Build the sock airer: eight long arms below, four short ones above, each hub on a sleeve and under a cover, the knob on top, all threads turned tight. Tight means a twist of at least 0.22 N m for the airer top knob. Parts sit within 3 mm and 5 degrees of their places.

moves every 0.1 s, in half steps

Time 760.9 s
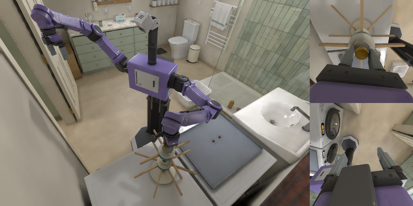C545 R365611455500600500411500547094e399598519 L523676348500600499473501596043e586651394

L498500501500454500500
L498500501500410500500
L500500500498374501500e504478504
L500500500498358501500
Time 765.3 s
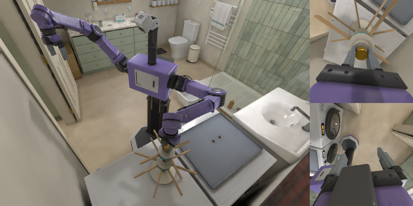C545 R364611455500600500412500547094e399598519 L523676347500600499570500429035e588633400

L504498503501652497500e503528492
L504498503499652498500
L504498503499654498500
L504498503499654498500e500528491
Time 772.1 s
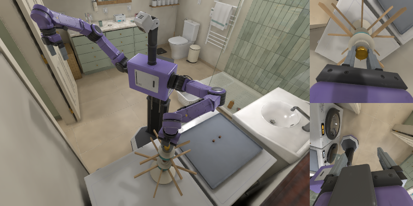C545 R364611455500600500411500547094e399598519 L522676347500600499584500446034e588631400

L504500504501654497500e502530490
L504500504501654497500
L504500503501656497500
L504500503501656497500e500528491
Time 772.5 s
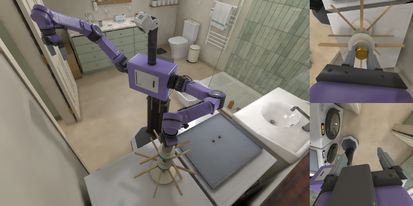C545 R364611455500600500411500547094e399598519 L522676347500600500517500402034e588636399

L505500502501654497500
L505498502499654498500
L505498502499654498500e501528493
L505498502499654498500
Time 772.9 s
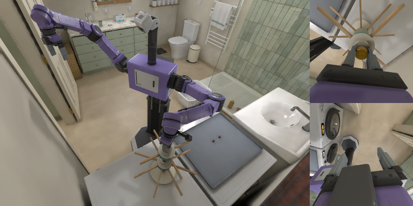C545 R364611455500600500411500547094e399598519 L522676348500600500440500420034e588639397

L504498500499654498500
L504498500499654498500
L504498500499654498500e495528491
L504498500499654498500
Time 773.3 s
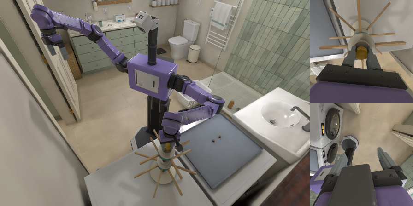C545 R364611455500600500411500547094e399598519 L523676348500600500401500490034e588643396

L504498500499654498500
L503498501499652498500
L503498501499652498500e491524491
L503498501499652498500
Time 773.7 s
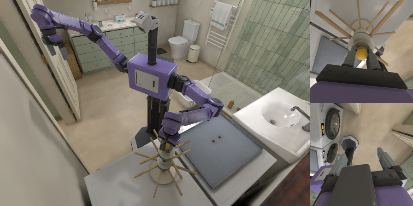C545 R364611455500600500411500547094e399598519 L523676348500600500425500566034e587647395

L503498501499644498500
L503498501499606498500
L501498502499562498500
hold
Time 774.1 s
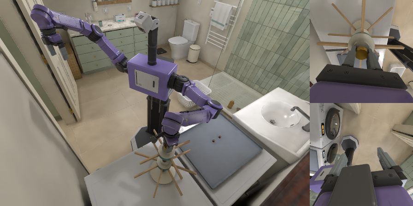C545 R364611455500600500411500547094e399598519 L523676348500600500470500595034e587650395

L501498502499510498500
hold
hold
L501498502499500498510
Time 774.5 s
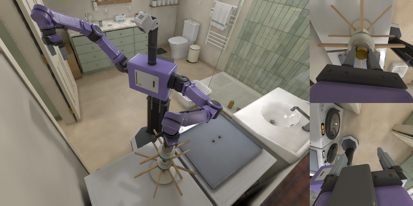C545 R364611455500600500411500547094e399598519 L523676348500600500473500596034e586650395

L501498502499500498509
hold
hold
L500500500500492500500
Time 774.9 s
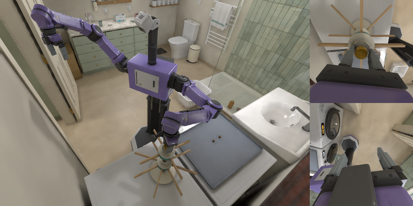C545 R365611455500600500411500547094e399598519 L523676348501600499473501596043e586650394

L499500498500454500500e500498500
L500500500500410500500
L500500500498376501500
L501500502498358501500
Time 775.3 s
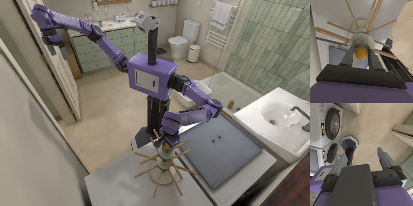C545 R364611455500600500411500547094e399598519 L523676348501600499433501574043e587649395

L500500500498352501500e505476506
L500500500498350501500
L502500499498348501500
L502500499498348501500e503478505
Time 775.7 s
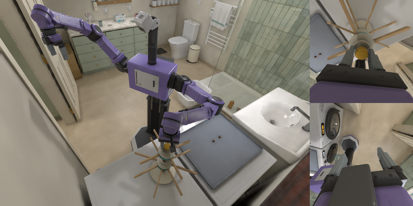C545 R364611455500600500411500547094e399598519 L523676348501600499400501503043e587645396

L500498500499348503500
L500498500499348503500
L500498500499348503500
L500500500500348500500e501478506
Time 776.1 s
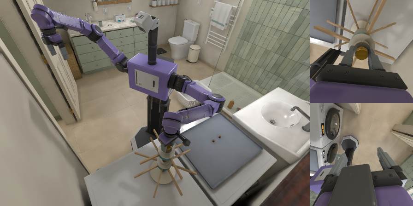C545 R365611455500600500411500547094e399598519 L523676348500600499430499429043e588641397

L500500500500348500500
L500500500500348500500
L500500500500348500500
L501500502498350501500e499476507
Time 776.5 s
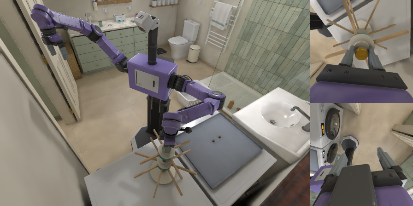C545 R364611455500600500411500547094e399598519 L523676348501600499504499400043e588637398

L501500502498350501500
L501500502498348501500
L500498500499348503500e497476508
L500498500499348503500
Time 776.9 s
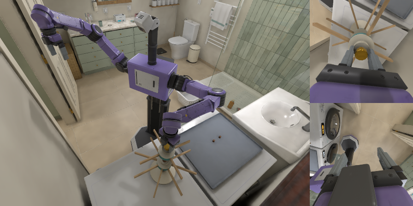C545 R365611455500600500411500547094e399598519 L523676348501600499576499435043e588633400

L500500500499348503500
L502500499500348500500e496472509
L502500499500348500500
L500500500500348500500
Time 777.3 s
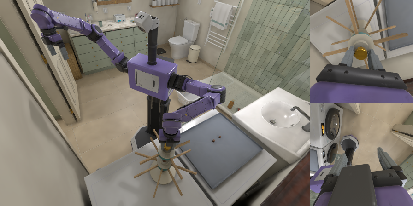C545 R365611455500600500412500547094e399598519 L523676348501600499599499510043e587628401

L500500500498348501500e493468513
L500498500498356501500
L500498500498394501500
hold
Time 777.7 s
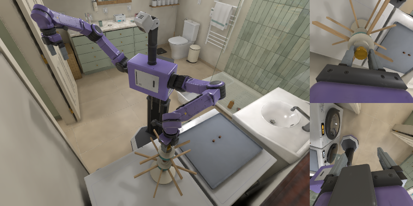C545 R364611455500600500411500547094e399598519 L523676348501600499569500573043e586623403

hold
L500500500500490500482
hold
hold
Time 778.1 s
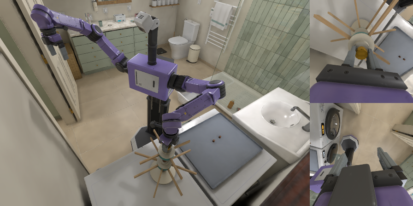C545 R364611455500600500411500547094e399598519 L523676347501600499563500577035e585622403

hold
L501500502500508500500
L501500502500546500500e508518494
L501500502500590500500
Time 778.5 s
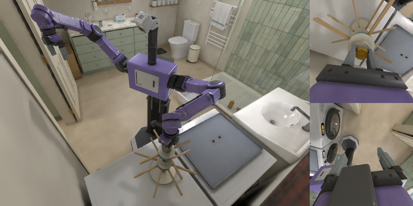C545 R364611455500600500412500547094e399598519 L523676347501600499572500570034e586623403

L501500502502626499500
L502500504502642499500e510536488
L502500504502648499500
L502500504502650499500
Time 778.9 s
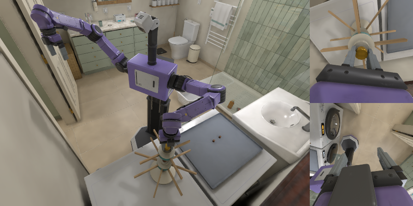C545 R364611455500600500411500547094e399598519 L523676347500600499600500503034e587628401

L504500503502652499500e505532488
L504500503501652497500
L504500503501652497500
L504500503501652497500e501530488
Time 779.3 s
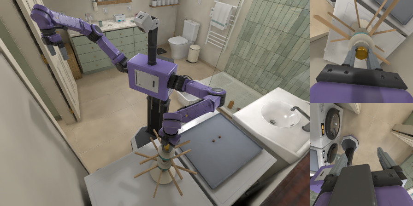C545 R364611455500600500412500547094e399598519 L523676347500600499570500429034e588632400

L504500503501652497500
L504500503501652497500
L504500503501652497500
L504500503501652497500e497526490
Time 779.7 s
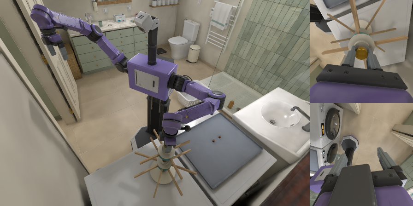C545 R364611455500600500411500547094e399598519 L523676347500600500496500400034e588636398

L504498503499652498500
L503498501499654498500
L503498501501654497500e499526494
L503498501501652497500
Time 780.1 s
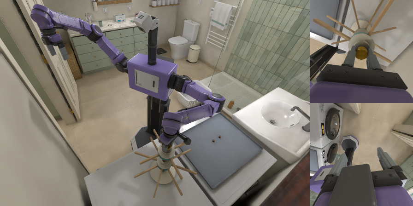C545 R364611455500600500411500547094e399598519 L523676347500600499424500435034e588640397

L503498501501652497500
L503498501501652497500e496526493
L503498501501652497500
L503498501501652497500
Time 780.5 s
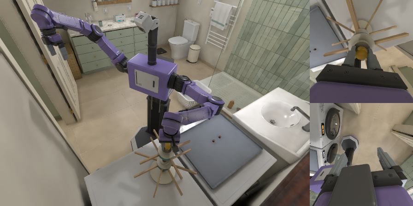C545 R364611455500600500411500547094e399598519 L523676348500600499401500510034e588644396

L503498501501652497500
L503498501501652497500e495526494
L503498501501652497500
L503498501500646500500
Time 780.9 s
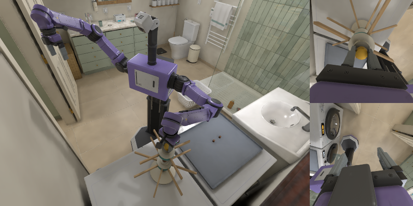C545 R364611455500600500411500547094e399598519 L523676348501600499439501579035e587648395

L503498501500610500500
hold
hold
hold
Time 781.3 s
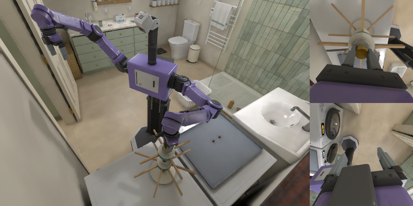C545 R365611455500600500411500547094e399598519 L523676348500600499471501596035e586650395

hold
hold
L500500500500528500500e499512498
L500500500500548500500
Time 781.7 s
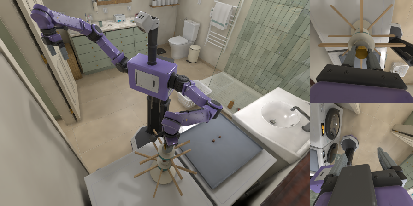C545 R365611455500600500411500547094e399598519 L523676348500600499477501597035e586651394

L500500500500548500500
hold
hold
L501500502499508498500
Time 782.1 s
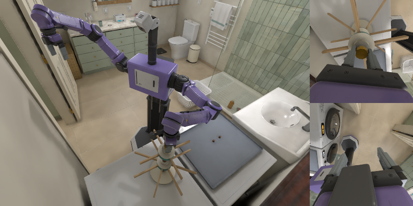C545 R364611455500600500411500547094e398598519 L523676347500600499493501600034e586652394

hold
hold
L499500503500504500520
hold
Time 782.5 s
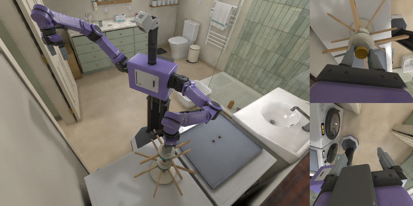C545 R364611455500600500411500547094e398598519 L523676348501600499494501600054e586652394

hold
hold
L499498498500500500516
L501488497
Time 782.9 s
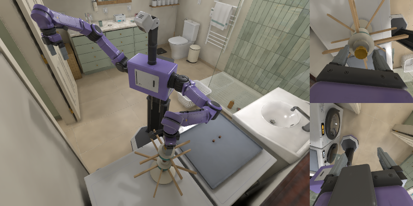C545 R365611455500600500411500547094e398598519 L523676348500600499495501600070e586652394

L500474500
L501452502
L502432508
L506422526
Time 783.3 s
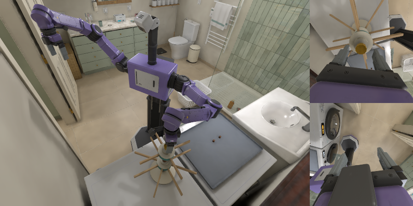C545 R365611455500600500411500547094e398598519 L523669348500600499495501600070e585648394

L512426550
L521442577e542450535
L527458598
L531474610
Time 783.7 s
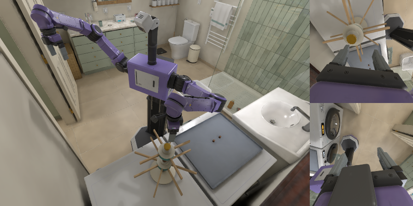C545 R364611455500600500412500547094e399598519 L526660359500600498495502600070e590641398

L528482609
L522490588
L515494564
L508496538
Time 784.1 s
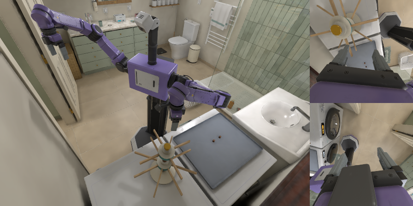C545 R365611455500600500412500547094e399598519 L530658373500600499495502600070e598640404

hold
hold
hold
hold
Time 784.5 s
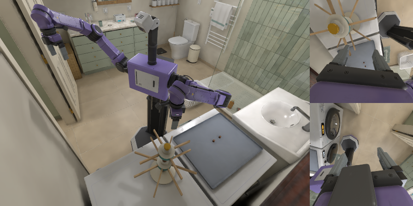C545 R365611455500600500411500547094e399598519 L530657374500600499495501600070e599639405

hold
hold
hold
hold
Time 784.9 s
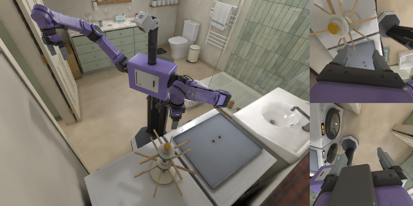C545 R364611455500600500411500547094e399598519 L530657374500600499495501600070e599639405

hold
hold
hold
hold
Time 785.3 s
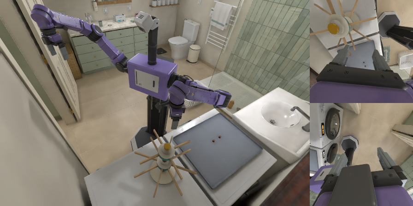C545 R364611455500600500411500547094e399598519 L530657374500600499495501600070e599639405

done
